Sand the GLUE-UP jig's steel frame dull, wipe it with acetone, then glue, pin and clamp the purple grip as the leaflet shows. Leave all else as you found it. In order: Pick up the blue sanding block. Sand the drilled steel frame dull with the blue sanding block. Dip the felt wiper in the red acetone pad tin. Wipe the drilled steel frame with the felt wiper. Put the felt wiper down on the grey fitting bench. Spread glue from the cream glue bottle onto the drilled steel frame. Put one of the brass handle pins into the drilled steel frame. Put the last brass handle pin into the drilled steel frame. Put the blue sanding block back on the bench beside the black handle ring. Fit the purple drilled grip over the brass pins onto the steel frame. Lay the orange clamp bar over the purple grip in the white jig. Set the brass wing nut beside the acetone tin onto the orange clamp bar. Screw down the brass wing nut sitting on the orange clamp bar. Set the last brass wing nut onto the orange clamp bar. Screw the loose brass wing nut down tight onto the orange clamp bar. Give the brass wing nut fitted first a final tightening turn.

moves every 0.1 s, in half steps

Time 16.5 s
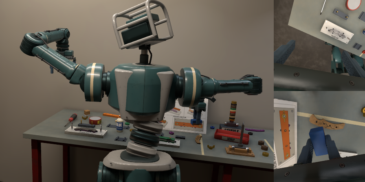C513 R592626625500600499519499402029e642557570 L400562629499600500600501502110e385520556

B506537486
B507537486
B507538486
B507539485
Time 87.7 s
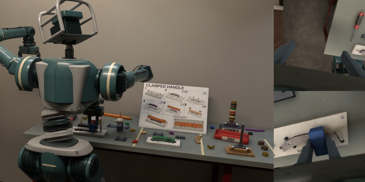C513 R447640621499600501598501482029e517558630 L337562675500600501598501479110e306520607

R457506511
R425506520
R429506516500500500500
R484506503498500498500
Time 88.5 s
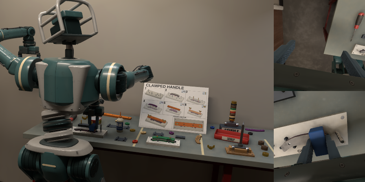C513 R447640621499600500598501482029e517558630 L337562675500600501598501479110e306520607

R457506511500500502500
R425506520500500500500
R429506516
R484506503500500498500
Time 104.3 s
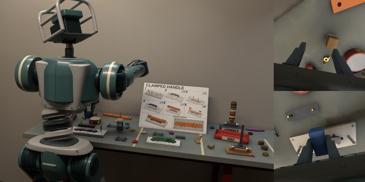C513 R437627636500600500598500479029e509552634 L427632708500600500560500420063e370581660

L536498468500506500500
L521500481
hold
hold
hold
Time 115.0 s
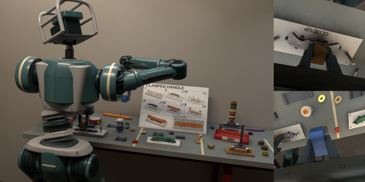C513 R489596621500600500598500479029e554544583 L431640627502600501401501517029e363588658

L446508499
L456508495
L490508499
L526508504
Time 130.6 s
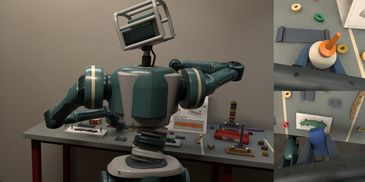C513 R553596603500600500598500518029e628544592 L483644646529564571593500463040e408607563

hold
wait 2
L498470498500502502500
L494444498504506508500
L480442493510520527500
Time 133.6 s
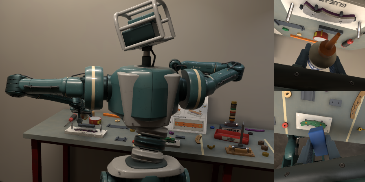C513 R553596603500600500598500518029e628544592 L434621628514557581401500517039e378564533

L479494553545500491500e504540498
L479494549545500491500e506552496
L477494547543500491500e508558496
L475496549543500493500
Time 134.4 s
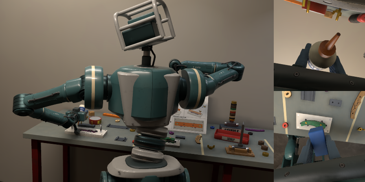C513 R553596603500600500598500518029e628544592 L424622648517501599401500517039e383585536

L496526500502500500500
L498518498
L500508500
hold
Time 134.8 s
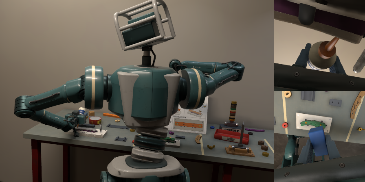C513 R553596603500600500598500518029e628544592 L424625648517500599401500517039e384587537

hold
L500506498
hold
L500508498
hold
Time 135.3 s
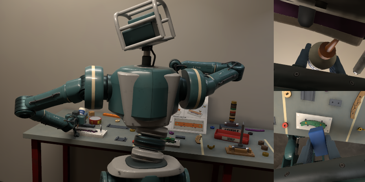C513 R553596603500600500598500518029e628544592 L424626648517500599401500517039e384587537

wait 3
L500508498
hold
hold
L500502500
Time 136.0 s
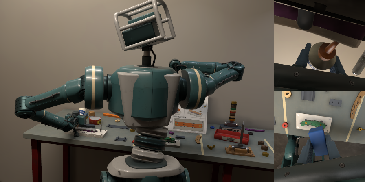C513 R553596603500600500598500518029e628544592 L424626648516500599401500516039e384587537

L502498502
L514498507
L527496512
L535498510
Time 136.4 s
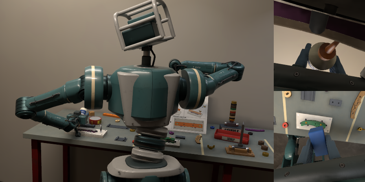C513 R553596603500600500598500518029e627544592 L427626649517500599401500517039e385589539

L534498502
L534498496
L534498494
L534500494
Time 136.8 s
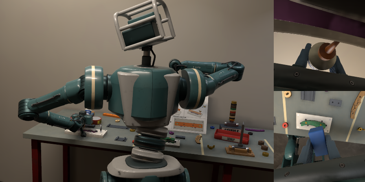C513 R553596603500600500598500518029e628544592 L434626649517500599401500517039e386591541

L534500494
L532498494e505504512
L535498492
L532500494
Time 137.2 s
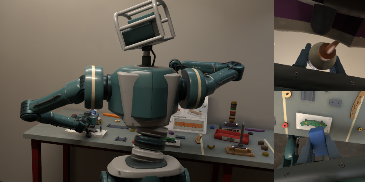C513 R553596603500600500598500518029e627544592 L442625648516500599401500516039e388593543

L532500494
L526498494
L518500493
L517500491
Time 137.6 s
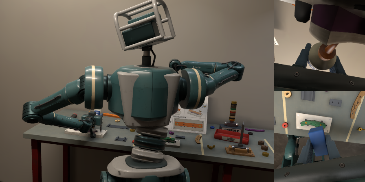C513 R553596603500600500598500518029e628544592 L447626646516500599401500516039e389595544

L515500489
L511500489
L507500488
L499500490
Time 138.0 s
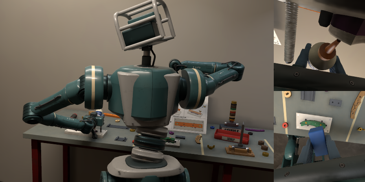C513 R553596603500600500598500518029e628544592 L450626644516500599401500516039e390596544

L492500496
L486498503
L479500509
L473500510
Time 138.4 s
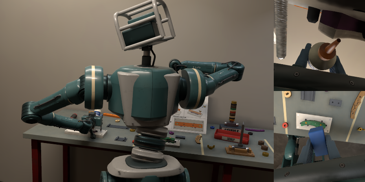C513 R553596603500600500598500518029e628544592 L447626644517500599401500517039e389595543

L469500508
L467500508
L465500508
L465500508
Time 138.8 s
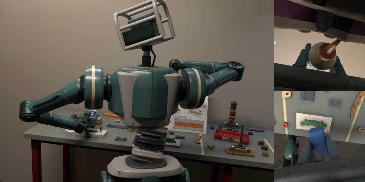C513 R553596603500600500598500518029e628544592 L440626646517500599401500517039e387592541

L468500506
L466500506
L466500506
L468500504
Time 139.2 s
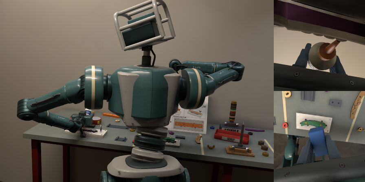C513 R553596603500600500598500518029e628544592 L432626647517500599401500517039e386590539

L466500502
L466500498
L468498494
L476492495
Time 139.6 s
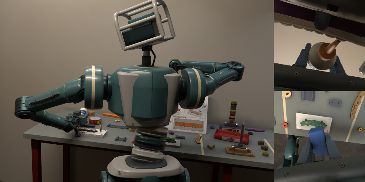C513 R553596603500600500598500518029e628544592 L425625647517500599401500517039e384588537

L486486497
L496488500
L500496500
hold
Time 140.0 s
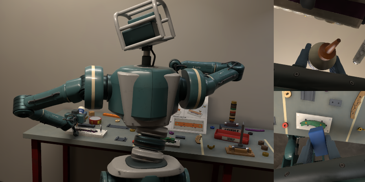C513 R553596603500600500598500518029e628544592 L423623646517500599401500517039e383586535

hold
L500500500500500500507
hold
L500482500
L502452500498500498500
L512442499493498484500e488468493
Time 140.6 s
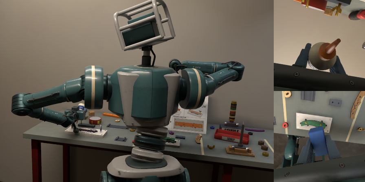C513 R553596603500600500598500518029e628544592 L424617646516501599401503516040e382584534

L530454500484496461500
L546474503475494442500
L558488501468492428500
L564496500465492422500
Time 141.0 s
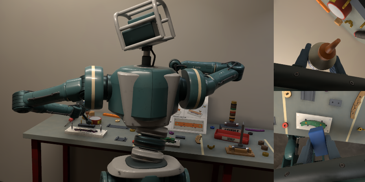C513 R553596603500600500598500518029e627544592 L434612647514513598414551506040e382581537

L566498500465490420500
L564504500465486420500
L562508500465484420500
L560514500465480422500e520522539
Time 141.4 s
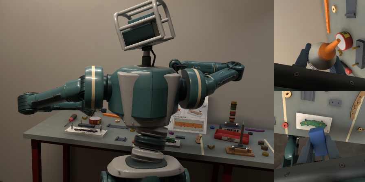C513 R553596603500600500598500518029e627544592 L449613647517529594461590480040e385585544

L562520500463476422500
L558524499465472424500
L556528499464470426500
L556532499462466428500
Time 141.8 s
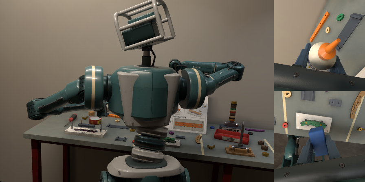C513 R553596603500600500598500518029e627544592 L460618647518542589516588456040e392594552

L554536499462464430500
L554538499462462430500
L556540497460462431500e553550523
L556542497460462431500e553548517
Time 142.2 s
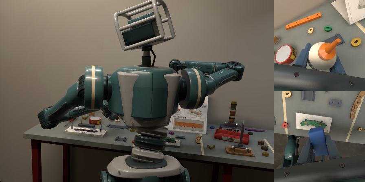C513 R553596603500600500598500518029e627544592 L475629647521558579575542449040e403606558

L556542499460462431500e556550507
L546546499467468444500e548546497
L530554498480480465500e533536486
L514552499491490481500e519524483
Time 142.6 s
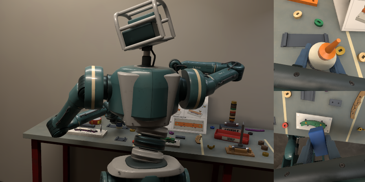C513 R553596603500600500598500518029e628544592 L483640646528564571592502462040e413616557

L504538500e509512487
L500522500e502506492
L500510498e500502498
hold
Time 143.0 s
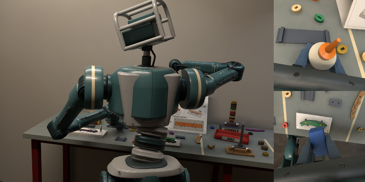C513 R553596603500600500598500518029e627544592 L483644646529564571593500463040e414618556

hold
L498504500500500500530
hold
hold
hold
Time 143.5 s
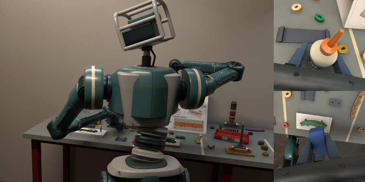C513 R553596603500600500598500518029e628544592 L483645646529564571593500463061e414618555

hold
hold
hold
hold
L493478480
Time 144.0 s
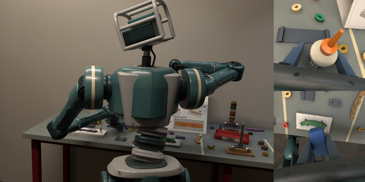C513 R553596603500600500598500518029e628544592 L483644646529564571593500463070e414618555

L484456459498500500460
L475446454496500502460
L464450462492498502460
L438468490480496507468
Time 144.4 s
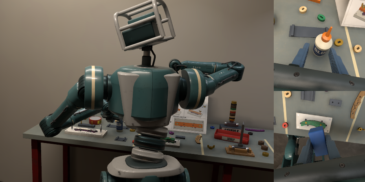C513 R553596603500600500598500518029e628544592 L478634637528566569593500463047e407614552

L411490521465494512500
L394500538457492513500
L391504544455492515500
L393504544455492515500
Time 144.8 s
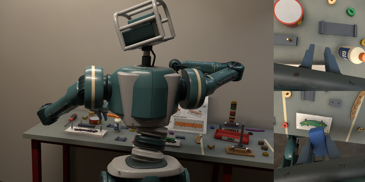C513 R553596603500600500598500518029e628544592 L456633644517586548595498469024e402602560

L393504544455490515500
L393502544457490515500
L393500542457492515500
L402500536461492514500
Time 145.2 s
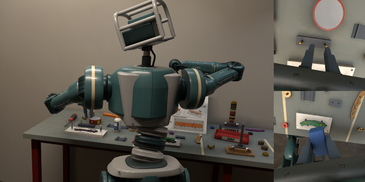C513 R553596603500600500598500518029e627544592 L430633654505599512597498477024e406592574

L416500533467492512500
L449500519479496509500
hold
hold
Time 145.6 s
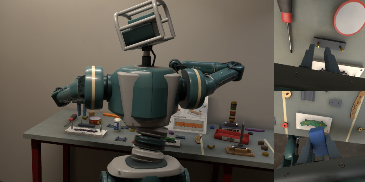C513 R553596603500600500598500518029e627544592 L421633657501600500598499479024e412585583

hold
hold
hold
L496520496500496500500
L495540490500492500500
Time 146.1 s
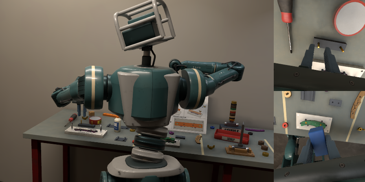C513 R553596603500600500598500518029e628544592 L421633657500600500598500479024e412586583

L496544492500494500500
L500536496
L502522498500498500500
L500506500
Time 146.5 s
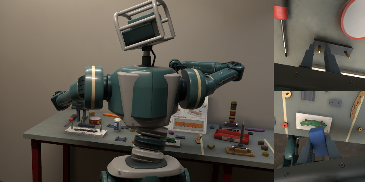C513 R553596603500600500598500518029e628544592 L420642655500600500599500483024e412590581

hold
L500498500500500500476
L500500500
hold
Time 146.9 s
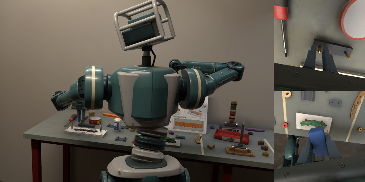C513 R553596603500600500598500518029e628544592 L420642655500600500599500484011e412590581

hold
hold
hold
hold
hold
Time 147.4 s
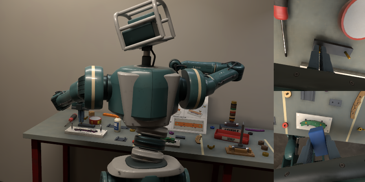C513 R553596603500600500598500518029e628544592 L420642655500600500599500484005e412590581

L500474500
L500450492
L506452462
L512468431e449506449
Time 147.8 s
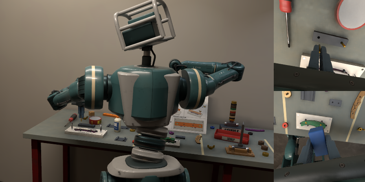C513 R553596603500600500598500518029e628544592 L421633650500600501599500484005e408589579

L514482409
L514490399
L513494411
L512496429
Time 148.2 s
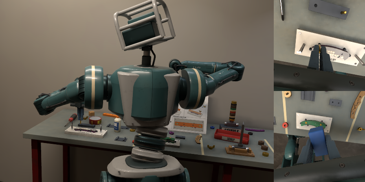C513 R553596603500600500598500518029e628544592 L424631630499600501599501484005e397591564

L507498458
hold
hold
hold
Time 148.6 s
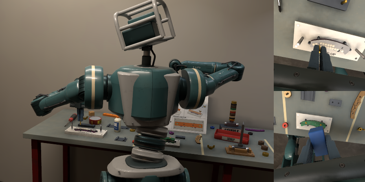C513 R553596603500600500598500518029e628544592 L425631627500600500599500484005e395592561

L496500532
L490502566
L487508587
L484512599
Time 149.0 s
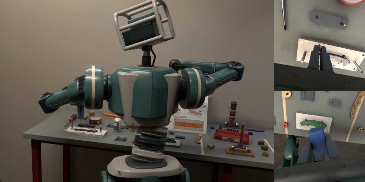C513 R553596603500600500598500518029e627544592 L422632642501600499599499484005e400591570

L486516593
L489520576
L493528546
L495530518
